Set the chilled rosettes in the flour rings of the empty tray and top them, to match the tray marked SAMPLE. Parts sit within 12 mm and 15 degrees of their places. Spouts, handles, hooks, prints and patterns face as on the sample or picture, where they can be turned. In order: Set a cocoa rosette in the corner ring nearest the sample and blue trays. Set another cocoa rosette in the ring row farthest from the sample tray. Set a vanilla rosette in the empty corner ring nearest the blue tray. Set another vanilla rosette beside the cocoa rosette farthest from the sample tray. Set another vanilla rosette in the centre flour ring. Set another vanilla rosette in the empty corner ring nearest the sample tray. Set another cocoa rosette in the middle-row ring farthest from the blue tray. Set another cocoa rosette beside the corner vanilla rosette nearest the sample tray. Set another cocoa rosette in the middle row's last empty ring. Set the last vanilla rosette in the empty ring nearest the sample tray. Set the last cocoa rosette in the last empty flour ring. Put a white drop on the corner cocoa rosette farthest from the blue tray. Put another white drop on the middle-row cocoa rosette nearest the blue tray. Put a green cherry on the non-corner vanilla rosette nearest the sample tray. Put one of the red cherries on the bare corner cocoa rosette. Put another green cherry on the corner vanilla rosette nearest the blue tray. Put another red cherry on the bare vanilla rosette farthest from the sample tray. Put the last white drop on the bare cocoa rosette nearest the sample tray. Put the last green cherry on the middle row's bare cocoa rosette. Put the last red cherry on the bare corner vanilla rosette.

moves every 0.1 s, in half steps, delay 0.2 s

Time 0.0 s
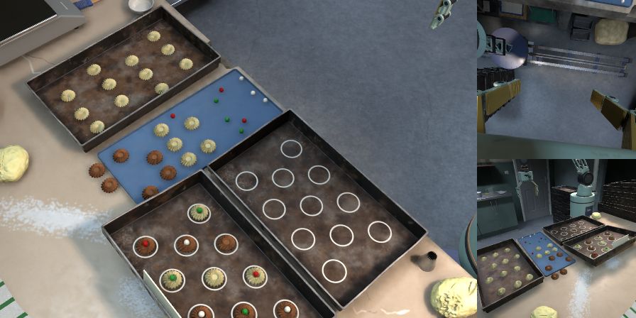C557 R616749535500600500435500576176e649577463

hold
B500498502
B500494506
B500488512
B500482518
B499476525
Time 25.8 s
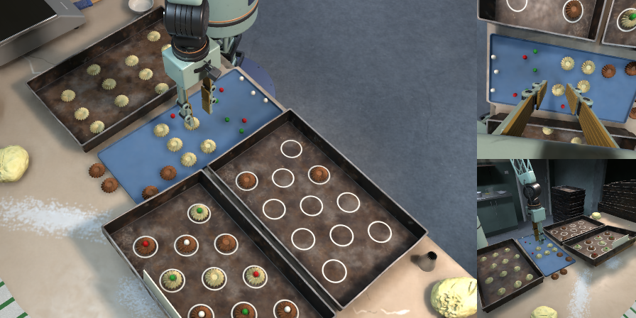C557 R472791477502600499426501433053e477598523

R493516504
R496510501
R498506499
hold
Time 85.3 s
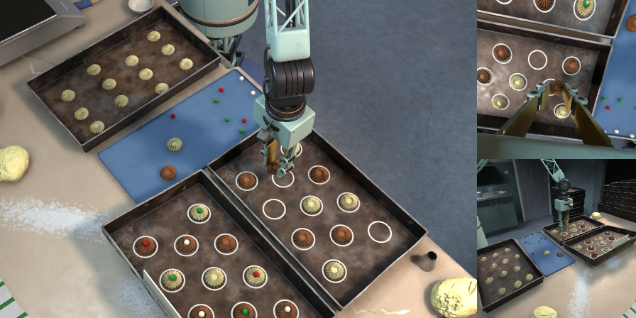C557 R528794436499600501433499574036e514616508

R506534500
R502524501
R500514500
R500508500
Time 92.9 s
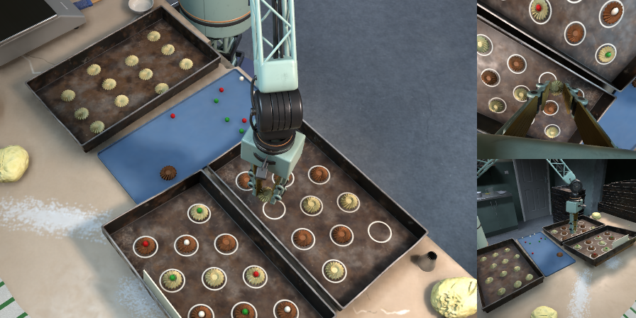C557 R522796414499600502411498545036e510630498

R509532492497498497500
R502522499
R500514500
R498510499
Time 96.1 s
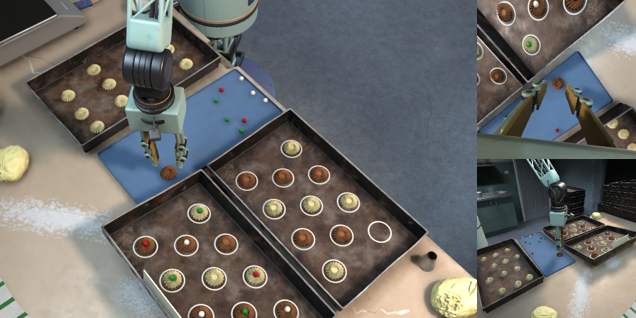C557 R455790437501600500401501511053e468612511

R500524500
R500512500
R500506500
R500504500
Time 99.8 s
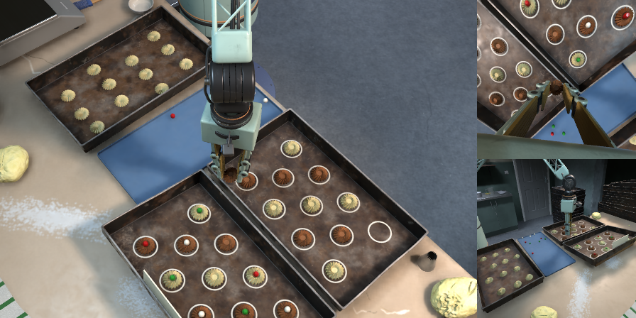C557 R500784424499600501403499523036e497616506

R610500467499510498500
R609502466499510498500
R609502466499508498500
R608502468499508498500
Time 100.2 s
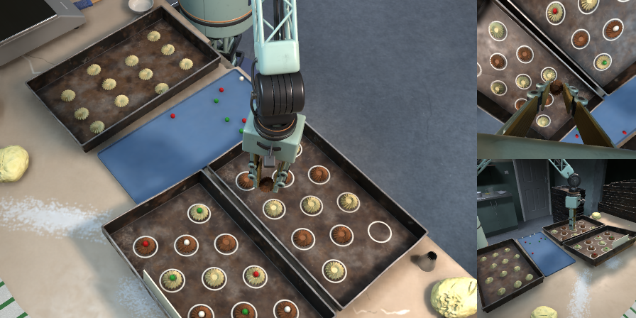C557 R522784417499600501404499529036e510621504

R608502468497508497500
R610500469497508497500
R609502466497508497500
R609504466499508498500
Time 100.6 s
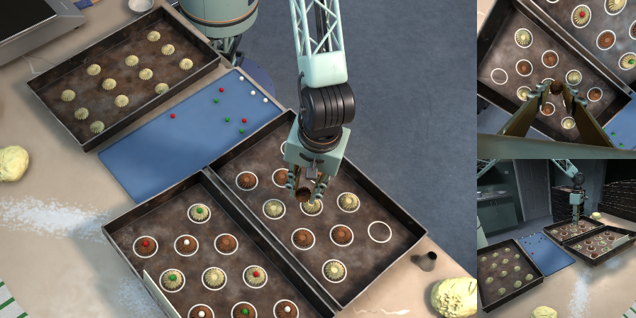C557 R545784410499600501406498535036e523629501

R609510466499508498500
R606518467497508497500
R602530468497508497500
R592540472497508497500
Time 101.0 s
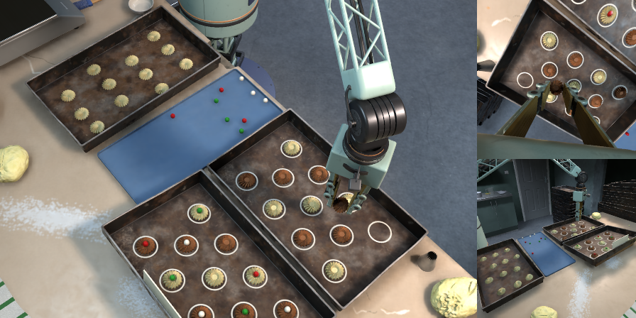C557 R567785403499600502409498540036e536640498

R576550477497506497500
R558556482497504497500
R535554488
R517548493497502497500
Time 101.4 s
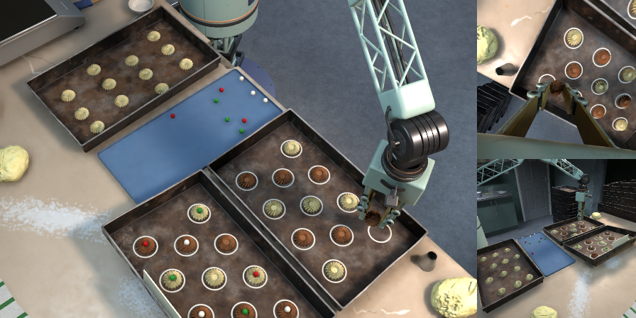C557 R588793398499600501411498546036e549659494

R505534497
R501524498
R501516498
R498510499
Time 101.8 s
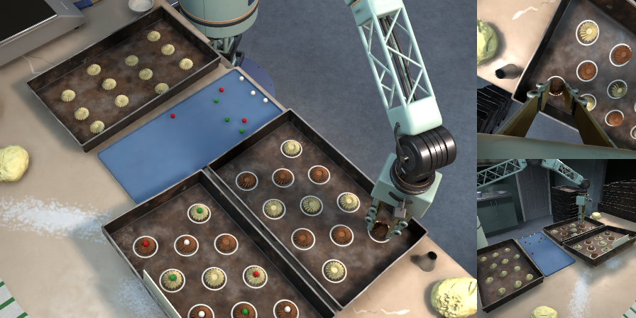C557 R592802396499600501412499547036e551664493

hold
hold
hold
R500500500500500500516
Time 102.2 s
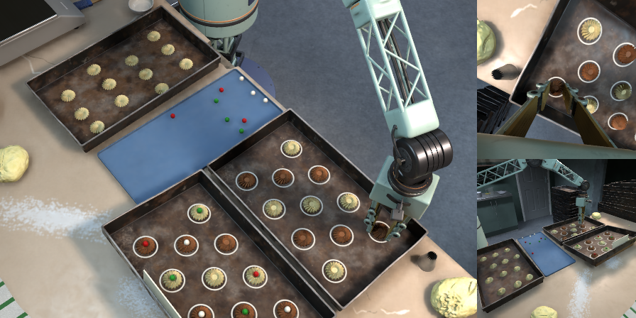C557 R592804396500600500412500547036e551665493

hold
hold
hold
hold
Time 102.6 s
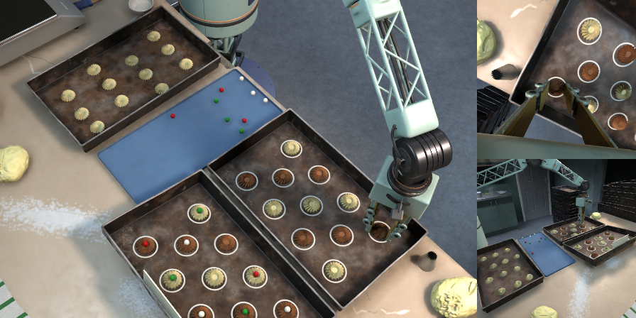C557 R592804396500600500412500547048e551665493

hold
R500484500
R499466502
R488444517500502500500
R474440536500504500471
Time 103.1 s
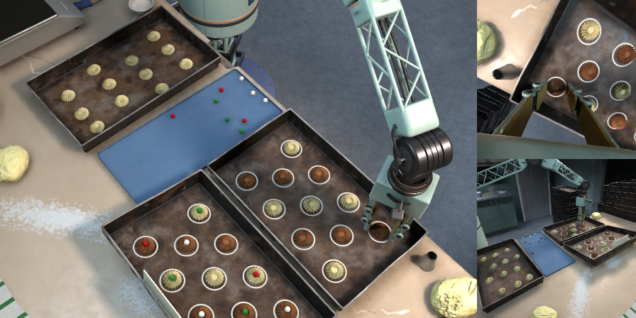C557 R592802396500600500412500547052e551664493

R454444561500506500500
R442458581502508501500
R435474591504508501500
R432482594504508501500
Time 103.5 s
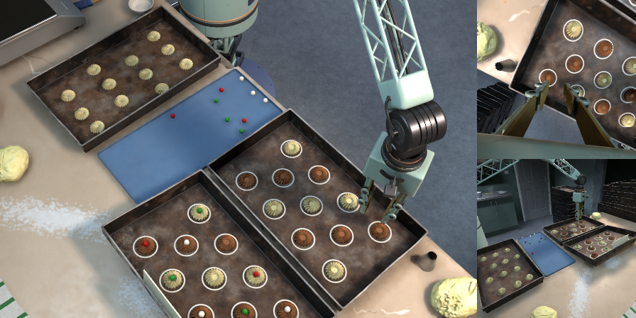C557 R585791405500600499413501549035e547648498

R431492596504510501500
R433496597506510502500
R433500597506510502500
R432500594506510502500
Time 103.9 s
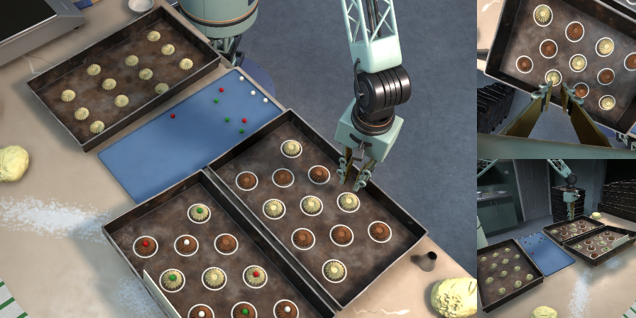C557 R570788427501600498417502556023e538623510

R431500596505510504500
R431500596505508504500
R433502597505508504500
R431500596506510502500
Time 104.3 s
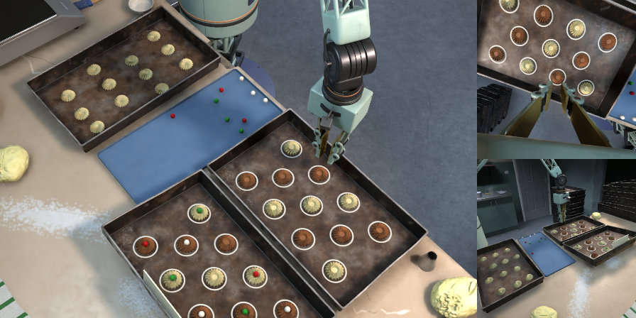C557 R558788444501600498421502561023e533613516

R432500594506510502500
R432500594504508501500
R432502594503508503500
R432504594505510504500
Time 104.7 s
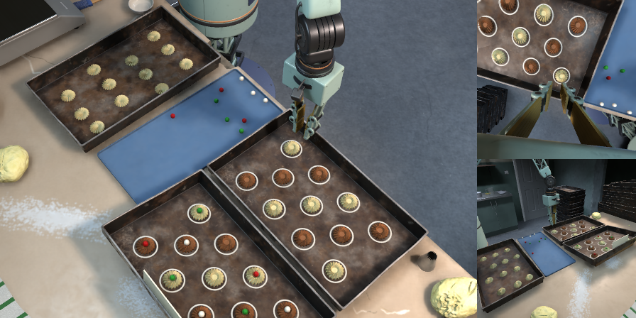C557 R544788464501600498425502566023e526603523

R434508593506510502500
R435512589506508502500
R442518583503508503500
R452522569503506503500
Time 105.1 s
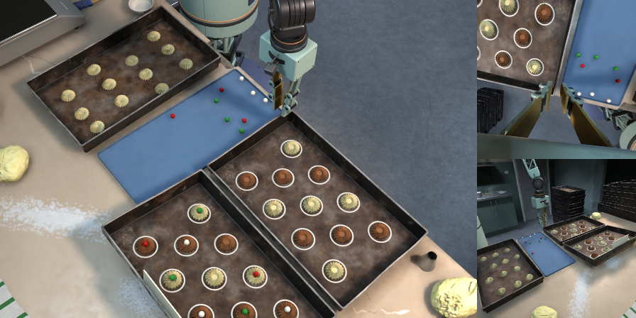C557 R528789486501600498430502571023e517594529

R463526552504506501500
R474528536
R486526519
R493520510503500503500
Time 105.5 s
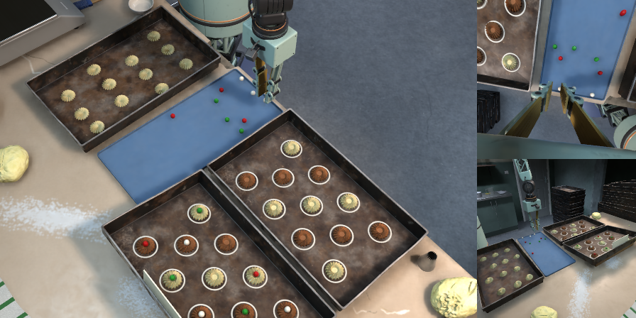C557 R520793497501600498432502574023e513594529

R497514503
R500510500
hold
hold
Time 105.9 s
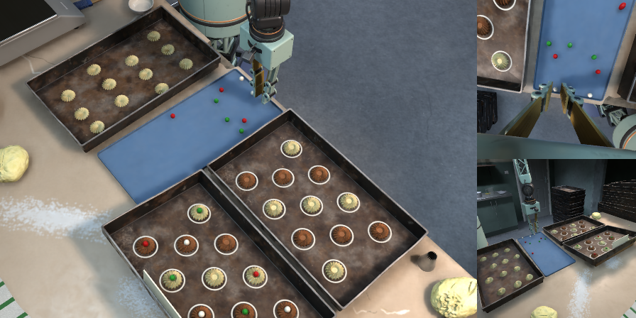C557 R519797499500600500433500574023e513597525

R500500500
hold
R500502500
R502514501
R504526499
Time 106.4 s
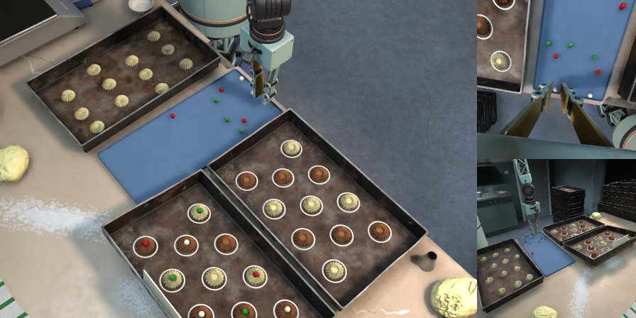C557 R519797499500600500433500574023e513598525

R504528499
R502520501
hold
R500504500
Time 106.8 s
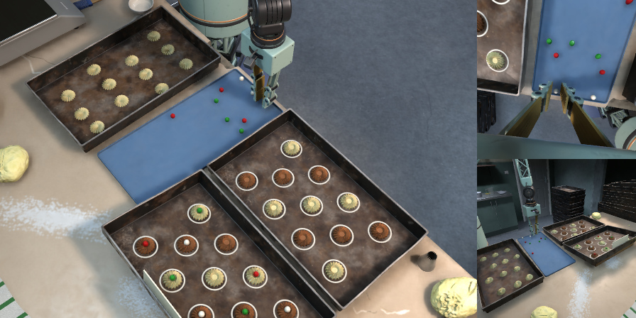C557 R520802499500600500433500574023e515602521

hold
R500500500500500500489
hold
hold
hold
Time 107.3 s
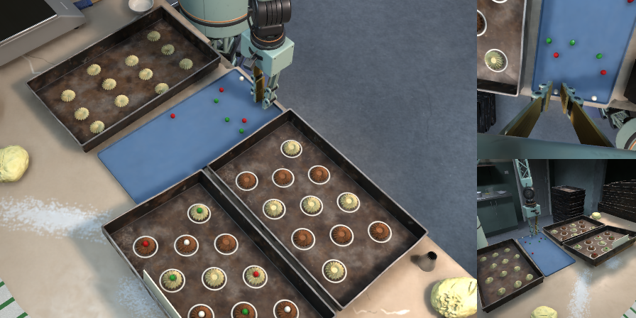C557 R520803499500600500433500574023e515602521

hold
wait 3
R501484498
R504466495
R514446481
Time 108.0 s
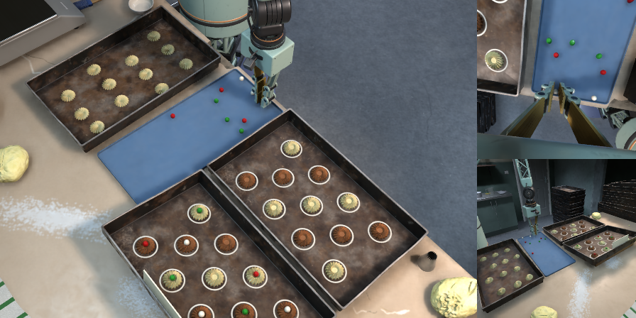C557 R520802499500600500433500574013e515601522

R526440462
R543446436
R555462416500502500500
R564482405
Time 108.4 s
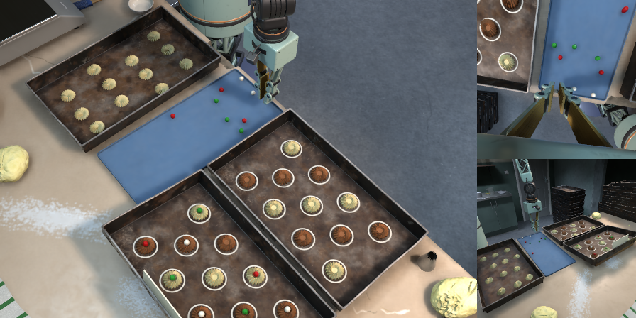C557 R522793495500600500433500574013e515595528

R567494403
R568500401
R566502399
R566502401
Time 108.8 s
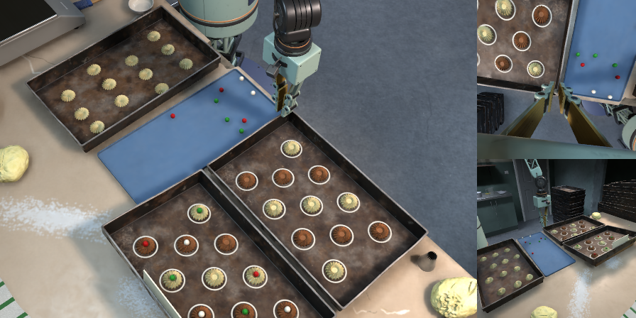C557 R536787474499600501433499575013e522599525

R566502401
R566502401
R568502401
R568504401
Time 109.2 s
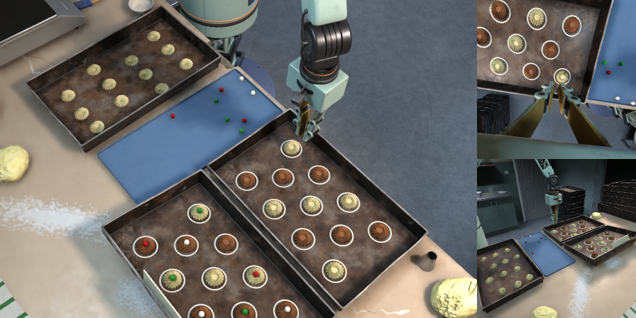C557 R548787456499600502433498574013e528606520

R566504401497502497500
R566504401
R568504401
R568506401
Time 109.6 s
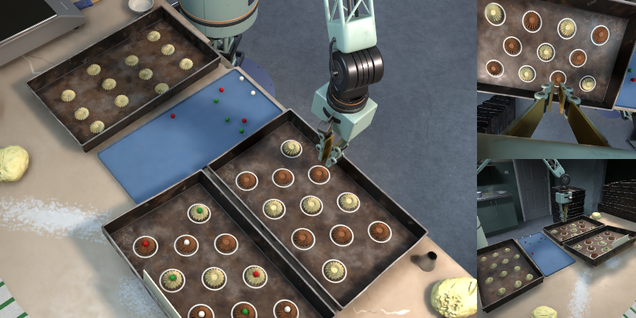C557 R563787434499600502434497575013e536622510

R566508401
R566514401
R562522406
R557530417
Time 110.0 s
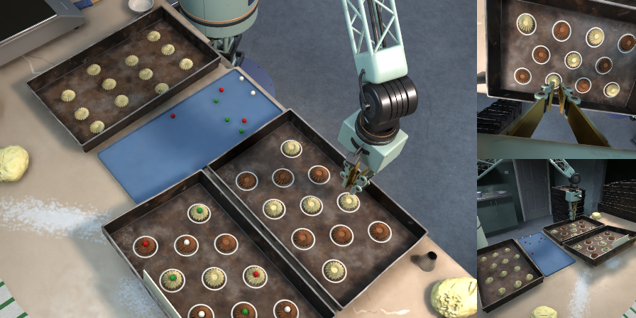C557 R575788416499600503434497575013e541634503

R546536430
R534540450
R523540465
R512534481
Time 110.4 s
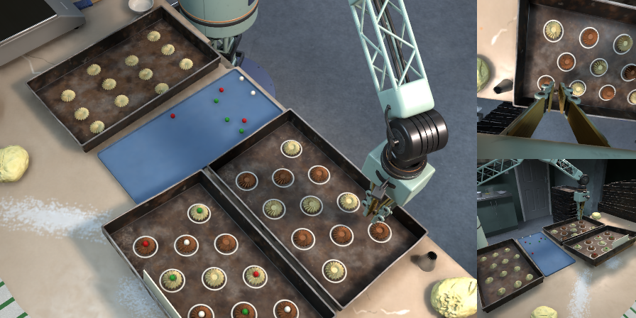C557 R587793398499600503434497575013e548659494

R505526489
R501518496
hold
R500504500
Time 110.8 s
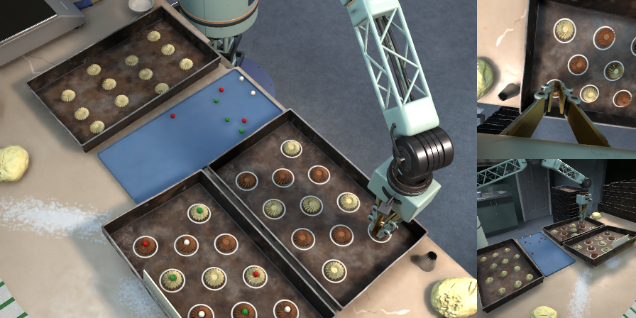C557 R589799394500600501434499575013e549664492

hold
hold
hold
R500500500500502500507
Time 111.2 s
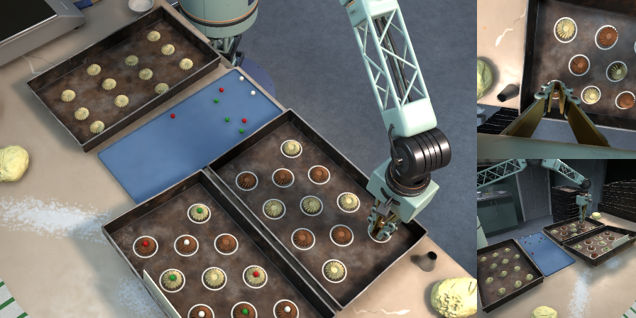C557 R589800394500600501434500575013e549664492

hold
hold
hold
hold
hold
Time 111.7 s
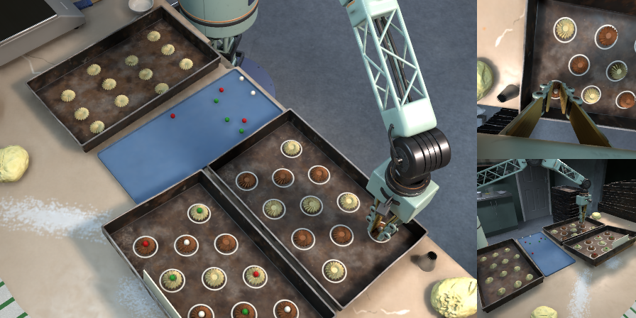C557 R589800394500600500435500576020e549664492

R498484501
R493468508
R482450526
R469448547500500500503
R452454569
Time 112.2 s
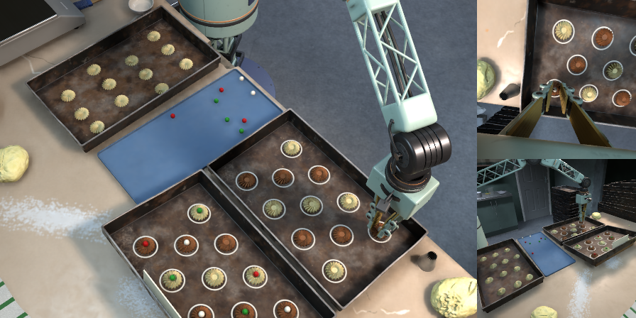C557 R589796395500600500435500576020e548661493

R440470586
R434486595
R433494597
R432498599
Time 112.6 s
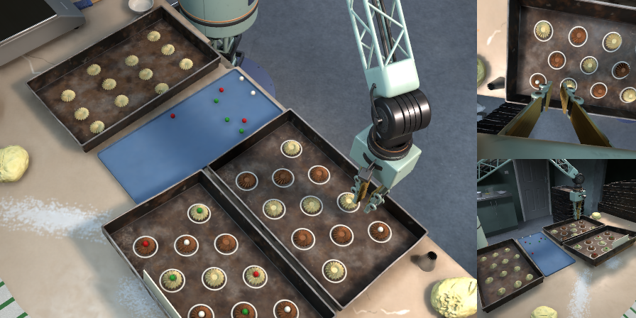C557 R578788410501600498435502576023e543640501

R431500596
R431500596
R431500596
R432500599
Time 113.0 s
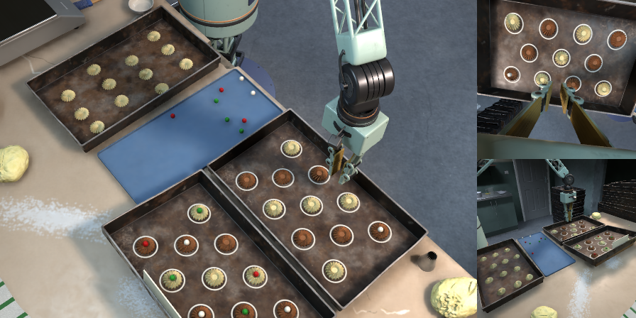C557 R563788432501600498435502576023e534619512

R433500597
R431500596
R431500596
R431500596505502504500
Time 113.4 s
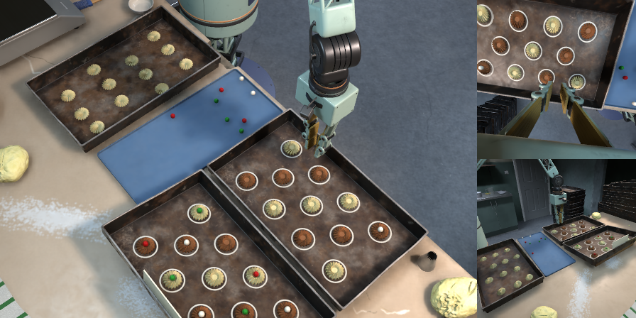C557 R551788450501600498435502576023e529609518

R433500597
R433502597
R433502597
R431502596
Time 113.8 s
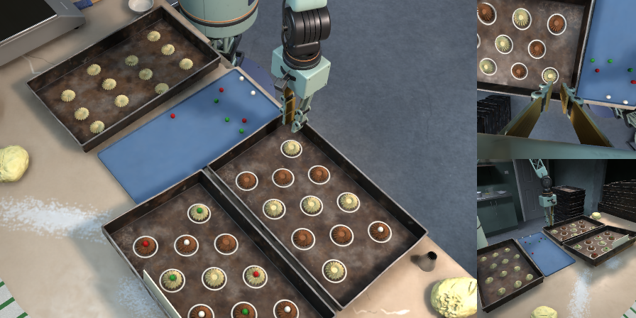C557 R535788472501600498435502576023e520598526

R431500596
R431502596
R434504595
R436508593
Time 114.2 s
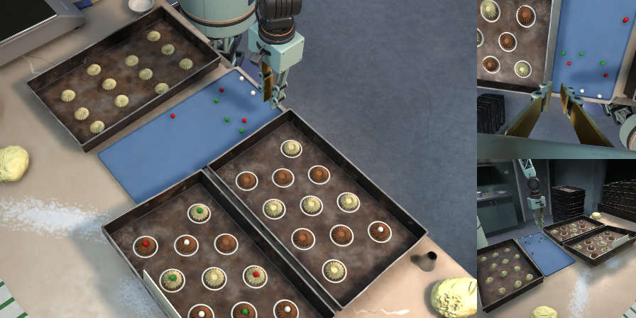C557 R521788492501600498435502576023e512592532

R437510592
R442516581
R451522571
R463528552504502501500
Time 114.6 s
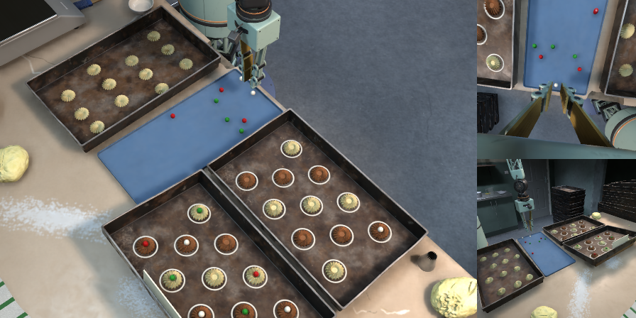C557 R508790511501600498435502576023e504589533

R476528537
R485524521
R491520510
R497514503
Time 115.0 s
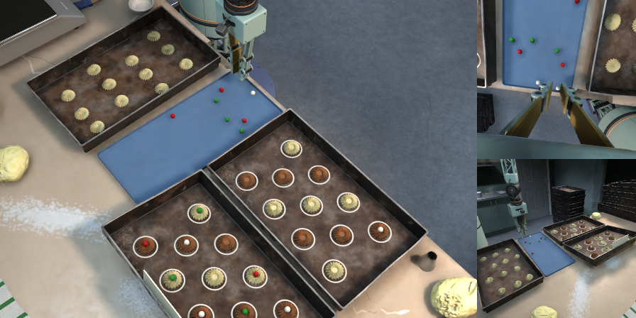C557 R502795519500600499436501577023e501592530

R500508500
hold
R500502500
hold
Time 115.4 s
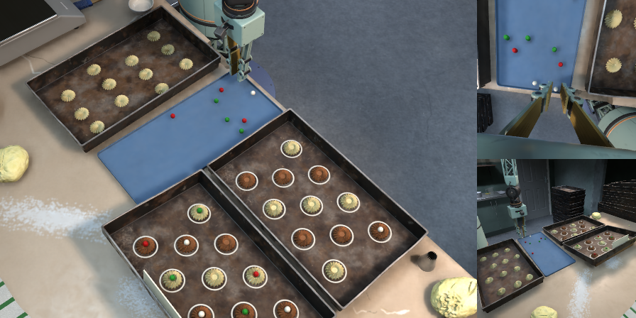C557 R501797520500600500436500577023e501594526

hold
R500512500
R502526499
R502528499
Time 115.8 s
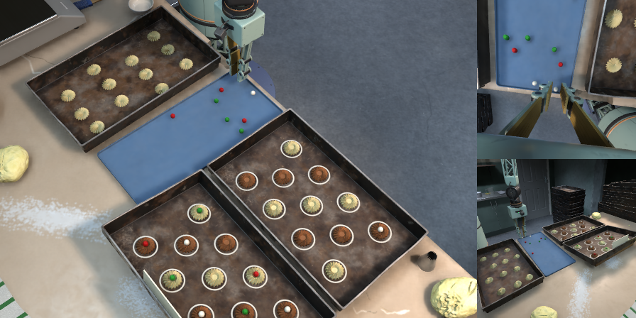C557 R501798520500600500436500577023e501595525

R500520500
R499508502
hold
hold
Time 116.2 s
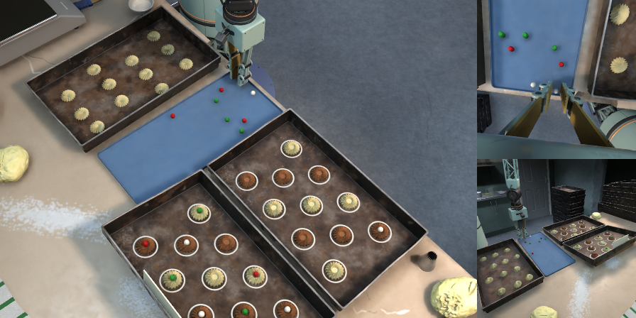C557 R502802520500600500436500577023e502599521

R500500500500500500489
hold
hold
hold
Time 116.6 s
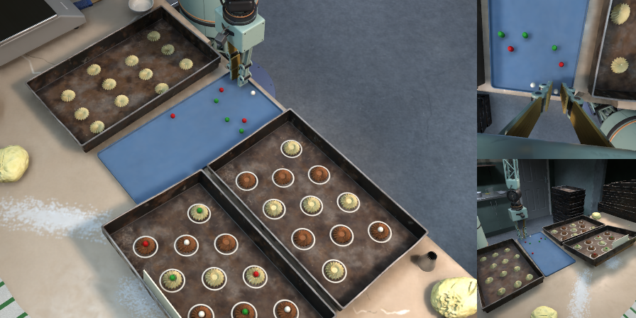C557 R502802520500600500436500577023e502600521

hold
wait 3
R501484496
R503466490
R511450472
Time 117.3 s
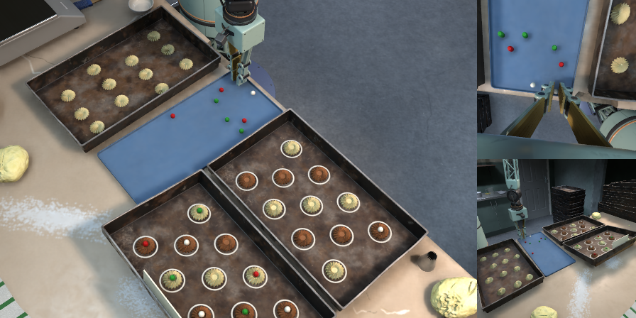C557 R502802520500600500436500577013e502600521

R518446447
R526452420
R530464402
R534478389
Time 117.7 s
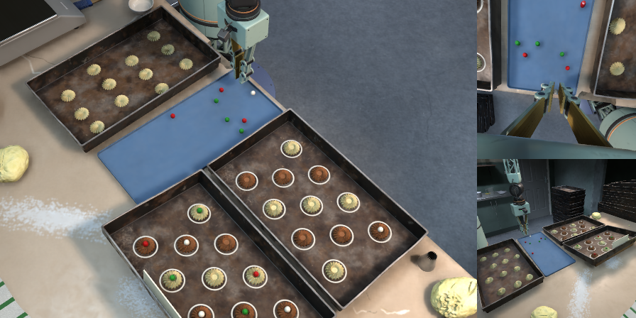C557 R504792512500600500436500577013e502592530

R536488388
R538494388
R538498388
R536502388
